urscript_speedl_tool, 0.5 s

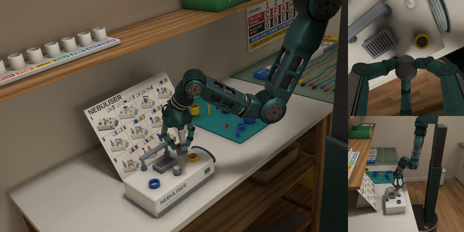R -61 664 1036, 1 100 0, 95 -1 -31, 32, tips 0 -25 152, 21 12 152, -21 12 152. Base. Camera 827, -6 47 88, 99 13 0

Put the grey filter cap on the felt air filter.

speedl(in_tool([-0.062, -0.019, 0.039, 0.00, 0.02, -0.23]), a=5)
rq_move(225)
set_thumb([0.000, -0.003, 0.001])
set_index([0.006, 0.001, 0.003])
set_middle([-0.004, 0.003, 0.002])
set_base([0.000, 0.000, 0.000])
